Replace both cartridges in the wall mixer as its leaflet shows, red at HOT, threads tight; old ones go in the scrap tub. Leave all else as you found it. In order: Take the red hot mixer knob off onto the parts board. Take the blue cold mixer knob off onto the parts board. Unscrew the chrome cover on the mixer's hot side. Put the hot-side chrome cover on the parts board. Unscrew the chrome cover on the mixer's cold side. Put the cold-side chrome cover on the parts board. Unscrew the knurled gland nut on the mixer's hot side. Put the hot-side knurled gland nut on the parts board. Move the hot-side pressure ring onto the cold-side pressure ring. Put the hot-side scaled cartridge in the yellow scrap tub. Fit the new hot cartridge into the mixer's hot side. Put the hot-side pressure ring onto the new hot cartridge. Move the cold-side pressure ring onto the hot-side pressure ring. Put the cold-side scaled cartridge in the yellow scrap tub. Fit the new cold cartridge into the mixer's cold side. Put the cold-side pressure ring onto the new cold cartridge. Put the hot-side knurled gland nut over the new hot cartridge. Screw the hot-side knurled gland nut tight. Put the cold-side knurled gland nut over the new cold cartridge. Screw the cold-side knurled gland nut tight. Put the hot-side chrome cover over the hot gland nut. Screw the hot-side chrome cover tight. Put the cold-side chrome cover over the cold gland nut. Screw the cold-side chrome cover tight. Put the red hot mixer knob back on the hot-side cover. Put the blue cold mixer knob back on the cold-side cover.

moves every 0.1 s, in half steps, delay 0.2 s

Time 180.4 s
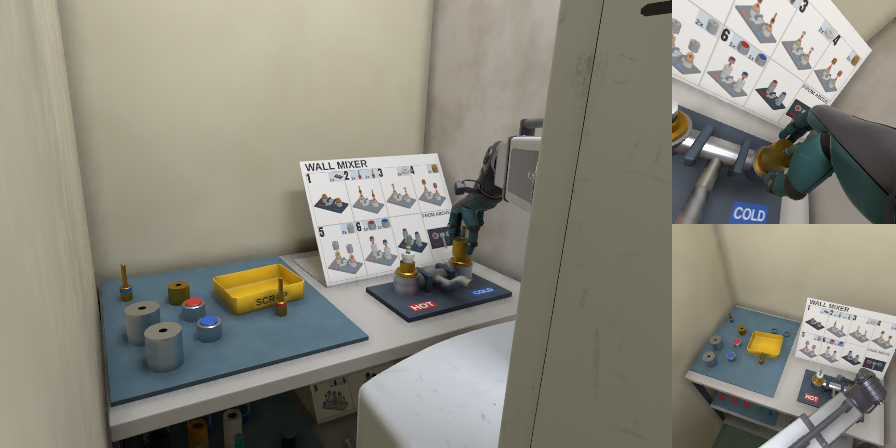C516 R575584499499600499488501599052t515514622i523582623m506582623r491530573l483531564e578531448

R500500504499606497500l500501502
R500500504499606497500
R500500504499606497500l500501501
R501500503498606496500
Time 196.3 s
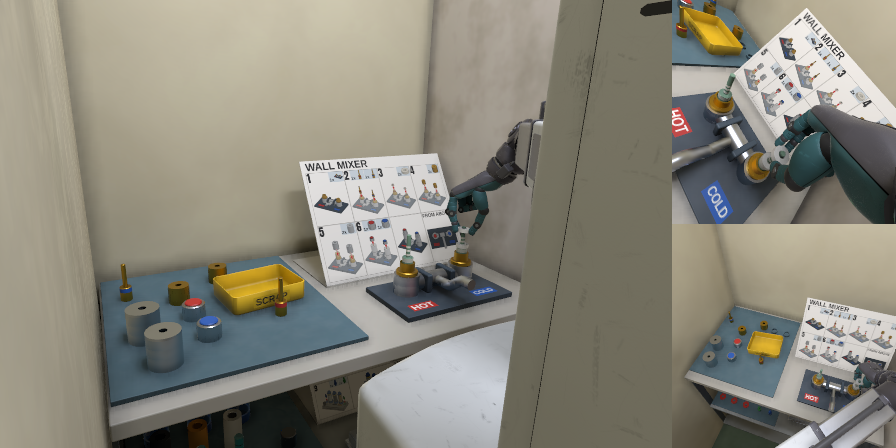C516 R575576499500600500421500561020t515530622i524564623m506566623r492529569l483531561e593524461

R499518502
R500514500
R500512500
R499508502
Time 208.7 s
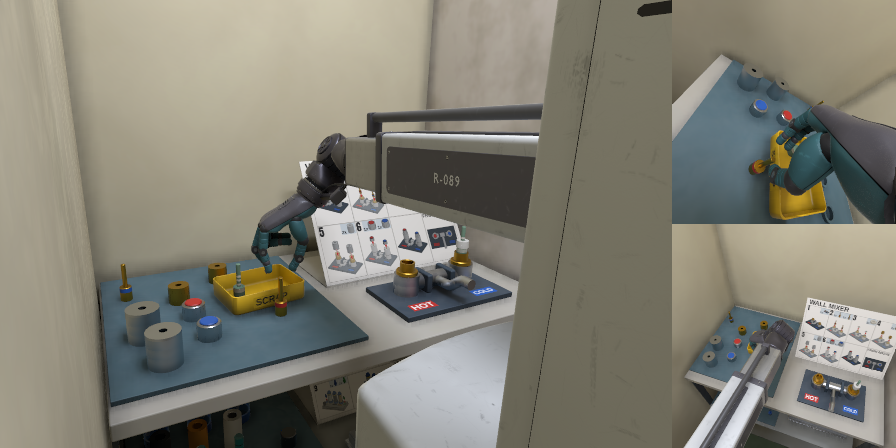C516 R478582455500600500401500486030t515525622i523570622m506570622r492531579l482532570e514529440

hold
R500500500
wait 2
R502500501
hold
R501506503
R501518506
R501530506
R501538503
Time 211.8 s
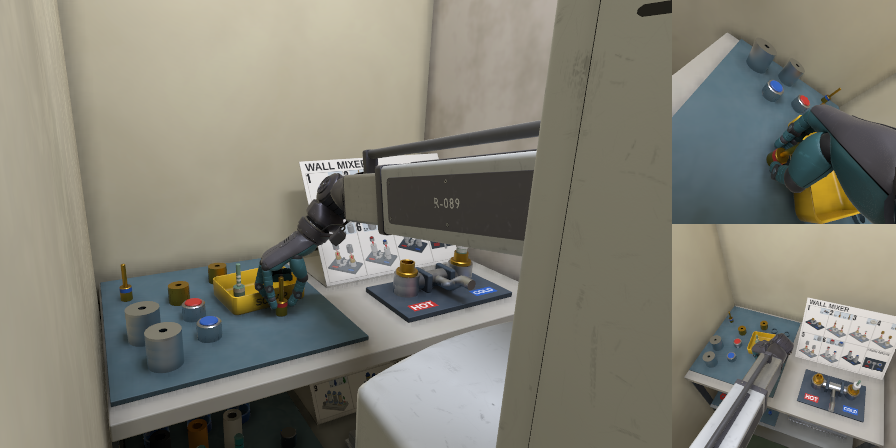C516 R478600455500600500401500486020t515529622i524562623m506566623r492531579l482532570e514545440

Rr500499496l501499496
R499500502i500498499m500497499
R499498502t500506499i499496499m500496499r500499496l502499496
R501484503t500506499i499495499r500499496l501500496
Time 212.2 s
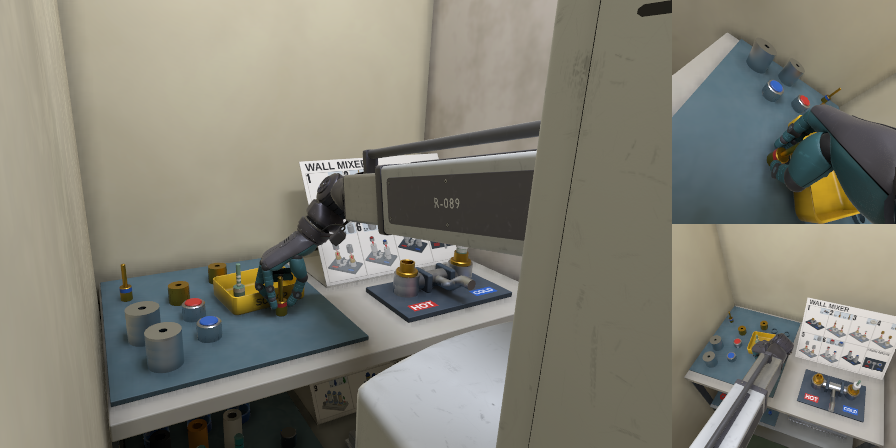C516 R478600455500600500401500486018t515531621i524563623m507565622r492531577l482532569e514545440

R503468502t500507498m499495498r500499496l501500496
R511454505500504500500t501508497r500499496l501500496
R524450510500508500500t501509497r500499496l501500496
R549452523500512500500i499495499r500499496l501500496
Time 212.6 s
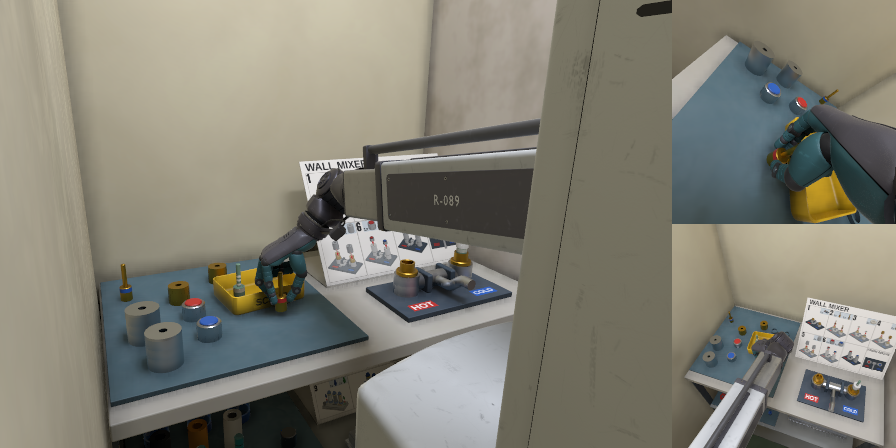C516 R478595455500600500401500486016t515531621i523561623m506564622r492529572l483531563e515540440

R573462534500512500500t501510497i499494499m500495499r500499496l500500497
R589472539500510500500t501512496m500494498r500499496l500500498
R594480542498510499500r500500496
R596484543498510499500i499494498m500493498l500500499
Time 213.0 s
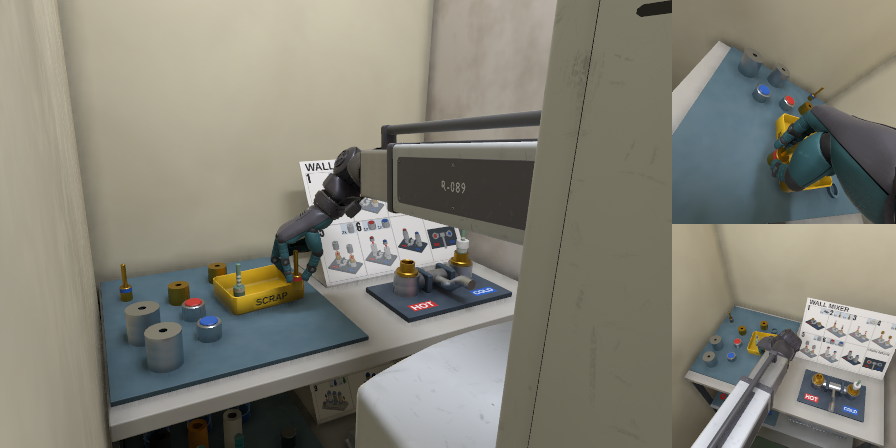C516 R487587459500600500400500493016t515532621i523561623m506564622r492528568l484531558e523534441

R596486543500510500500
R596486543501512498500
R596486543501512498500r500501498
R594486542499510497500
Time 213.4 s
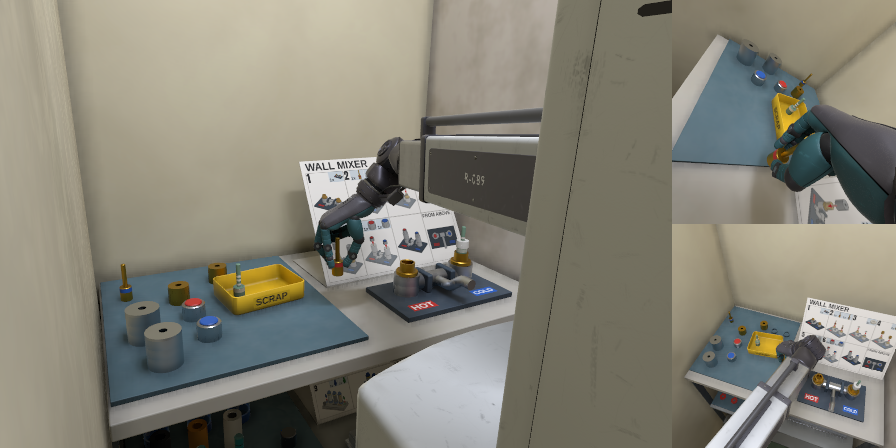C516 R507583467499600500400499500015t515532621i523561622m506564623r492528565l483531557e540531446

R594486542498510499500
R590486541500510500500
R583486537501510498500
R563490527501510498500
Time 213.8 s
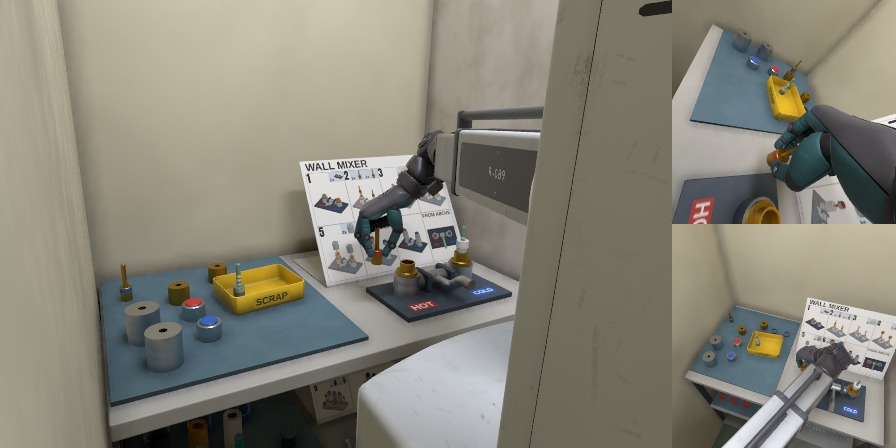C516 R530580477499600500400499510015t515532621i523561622m506564623r492529564l483531556e560528454

R541494518
R520498510498504499500
hold
hold
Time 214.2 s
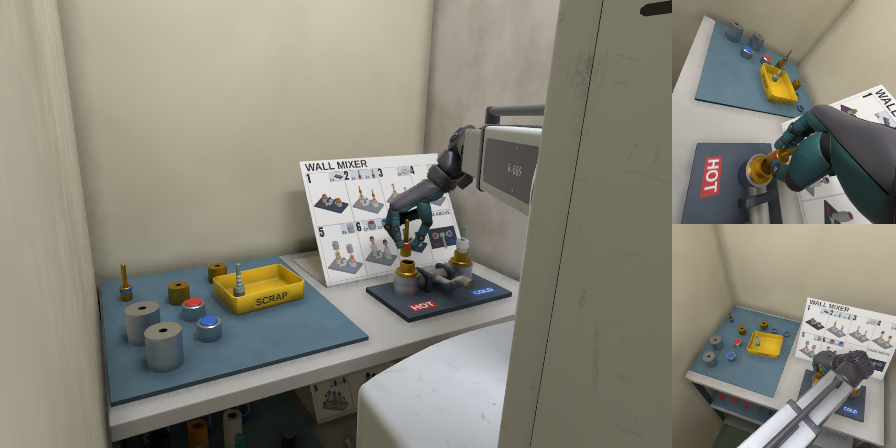C516 R541578481499600500401499515015t515532621i523561622m506564623r492529564l483531556e568527456

R499498502501500498500
hold
R499502502
R500510500504500500500
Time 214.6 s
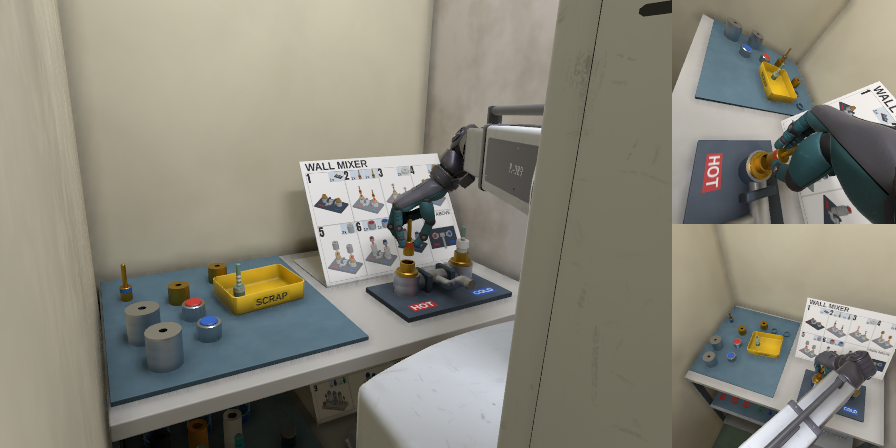C516 R542578482500600500401500516015t515532621i523561622m506564623r492529564l483531556e568526456

R502520497508500503500
R502526497508500503500
R498528499
R499522502
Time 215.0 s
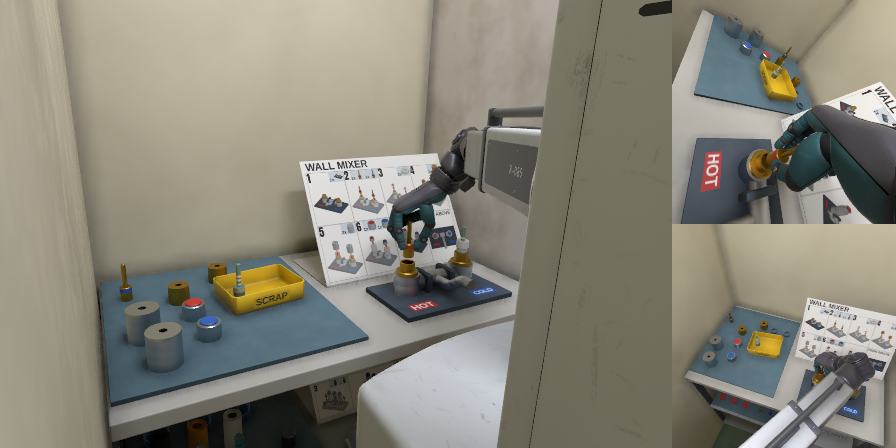C516 R542580481500600503401499516015t515532621i523561622m506564623r492529564l483531556e568528455

R499518502
R499514502
R499512502
hold
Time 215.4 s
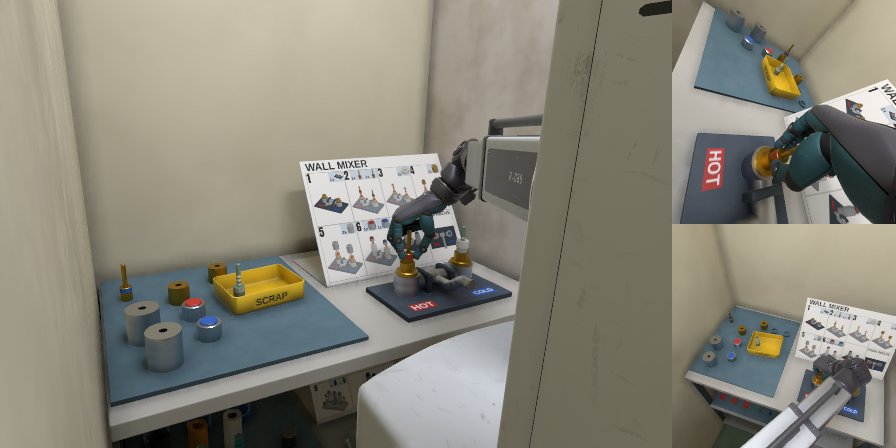C516 R542585481499600504401498516015t515532621i523561622m506564623r492529564l483531556e568533454

R502502501
hold
Rt500512497i499494499m500493497r500500498
R499500502t500509498i499496500m500494498r500500499
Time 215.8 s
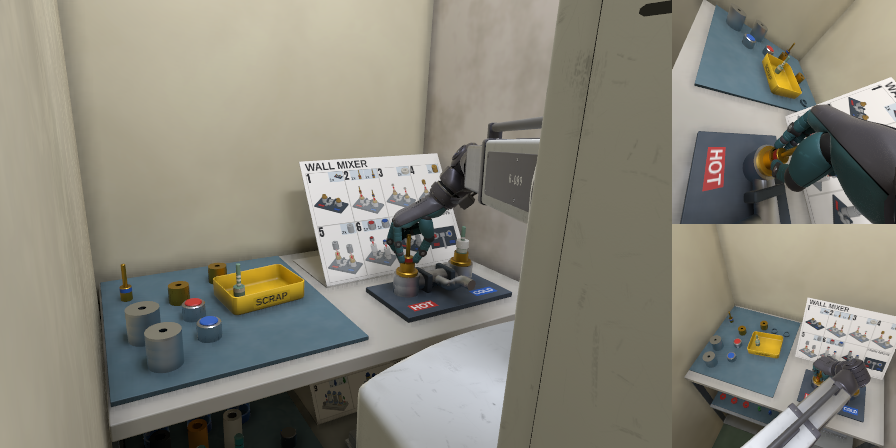C516 R542586481499600504401498516015t515532621i523561622m506564623r492529564l483531556e569534454

Rt500503499i500498499m500498499
R499498502t500500499i500500499m500501500r500500501
Rt500499500i500501500
Ri500503500m500501500
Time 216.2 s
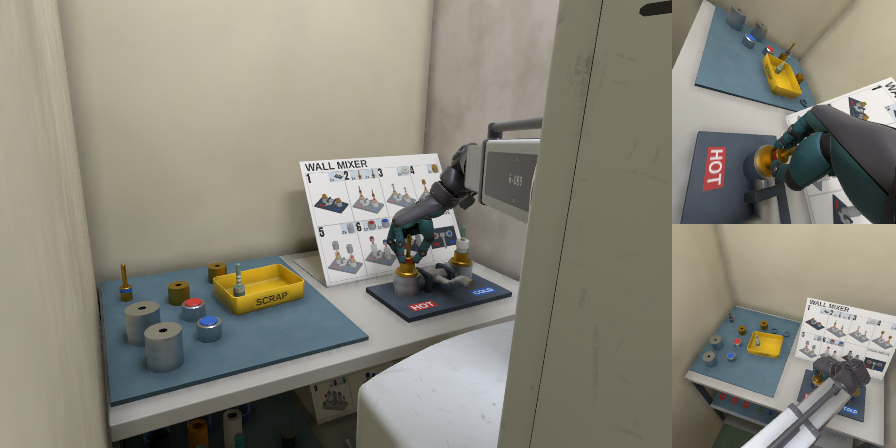C516 R542586481499600504401498516017t515531622i523561623m506564623r492529564l483531556e568533454

Rt500499500m500501500r500500499
R502498501t500497500i500503500m500503500r500500499
R500482500t500496500i500503500m500504500
R499464502i500504500m500504500r500500503l500500502
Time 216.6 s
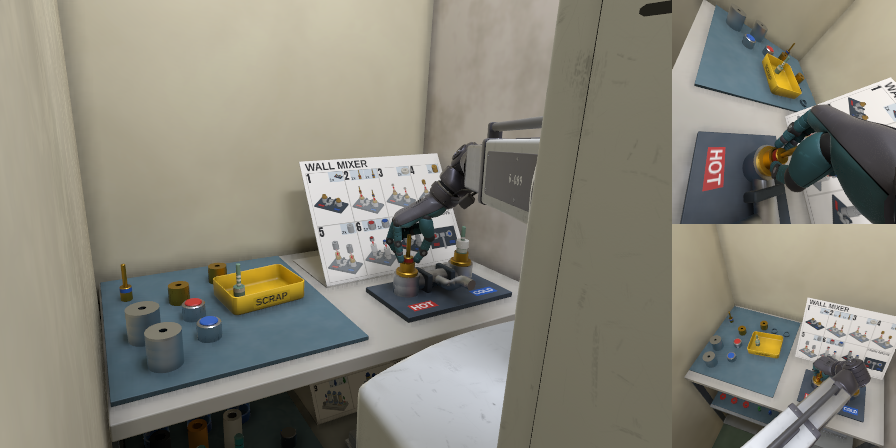C516 R542586481499600504401498516020t515529622i523564623m506566623r492529565l483531557e569533454

R499440502498506499500i500504500r499499505l500500508
R501424503497512501500m500501500r499502509l499500506
R505426503497518501500t501497500i500505500m500503500r499502507l499501509
R515440509497520501500r500501504
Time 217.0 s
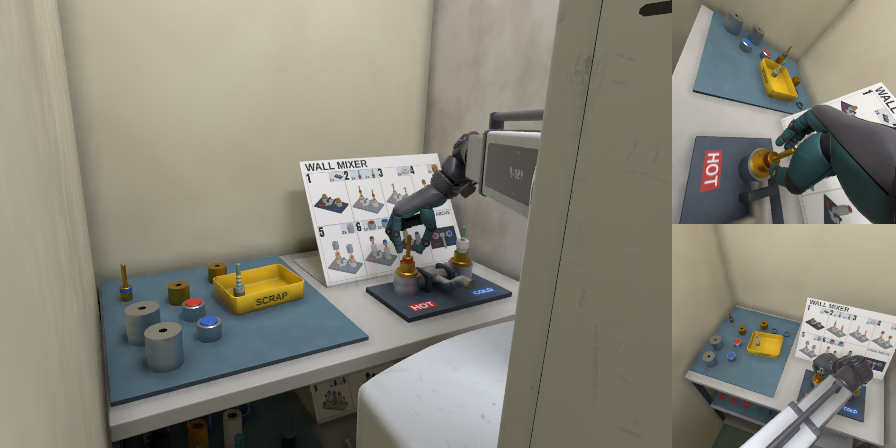C516 R542579481499600504402499517027t514526622i523567623m506570623r492529567l483531559e568527453

R541460525497522501500m500502500r500501505l500501506
R567478539498524499500t500498500r500501503l500501502
R585496548498524499500l500501502
R592506552497524501500r500501501l500501502
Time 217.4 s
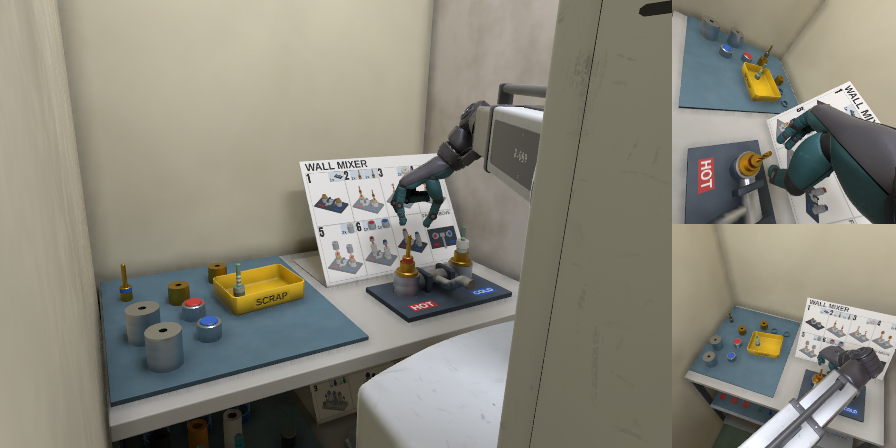C516 R548565484499600502406499533034t515523622i523572623m506573623r492530576l482532568e575516454

R591512554497524501500
R583514549498522499500
R565512536499520497500
R544508525498516499500
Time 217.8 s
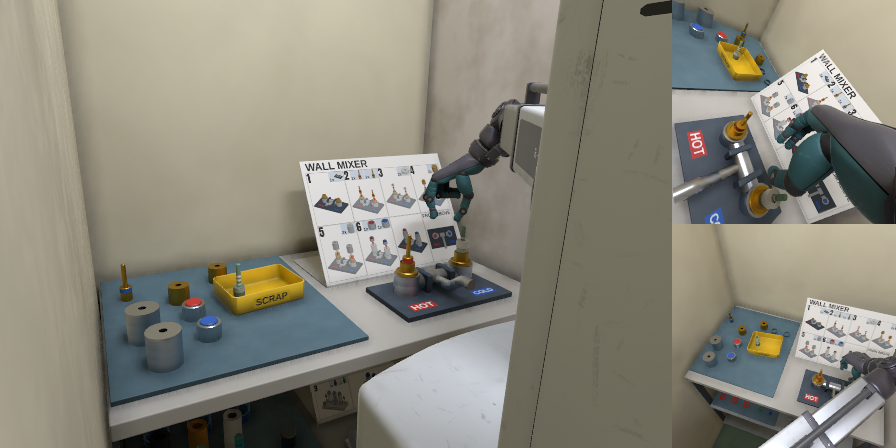C516 R567566495499600500413499549035t515522622i523572623m506573623r492532578l482533570e589517461

R520502513
hold
R500500500501500498500
hold
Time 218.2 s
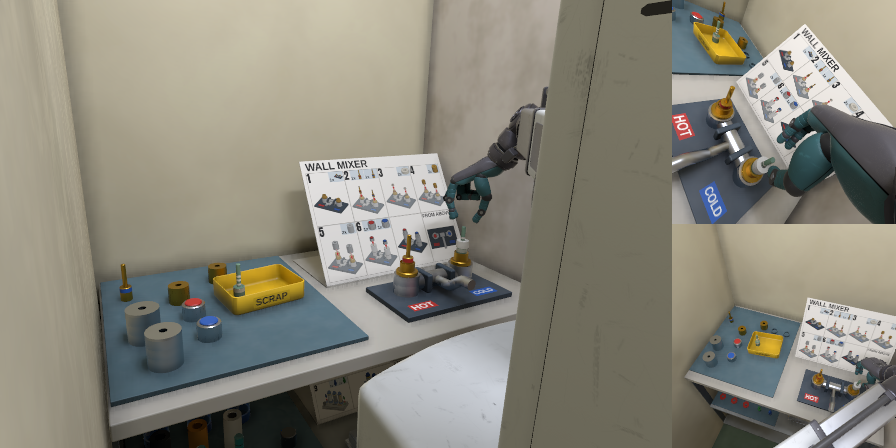C516 R575567499499600499417500557035t515522622i523572623m506573623r492532578l482533570e594518463

R499502502
R499512502
R499524502
R499536502
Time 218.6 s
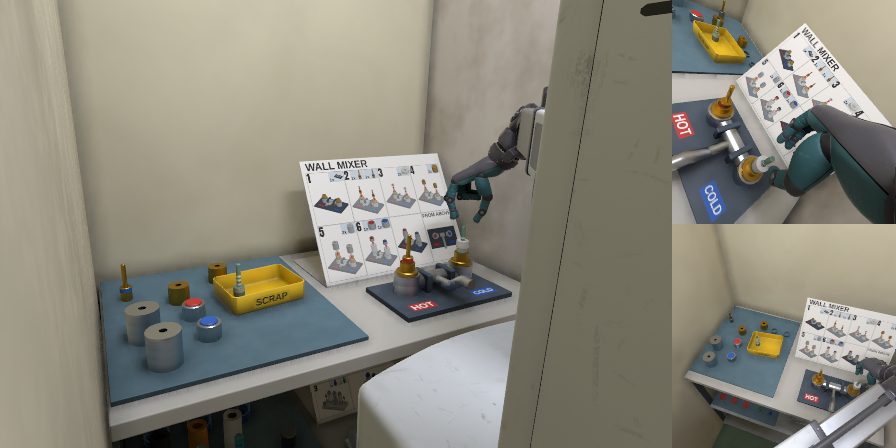C516 R575568499500600500418500557035t515522622i523572623m506573623r492532578l482533570e594518462

R499544502t500501500i500501500m500498500
R499546502t500505500i500497500m500495500
R499542502
R500532500m500497500
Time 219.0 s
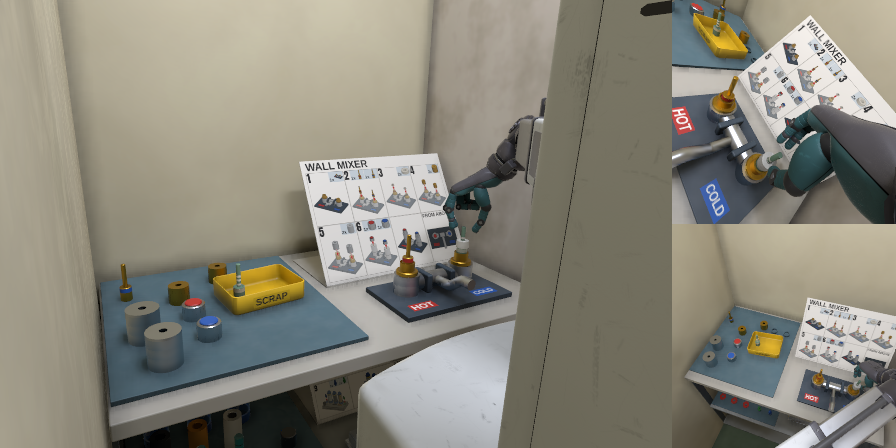C516 R575574499500600500418500557035t515523622i524572623m506572623r492532578l482533570e594524463

R500522500t500499500i500502500
Rt500504499i500499500m500497499r500499498l501499499
Rt499500500i500501500m501500500r499500500l500500501
R497500501t500499500i500501500m501500500
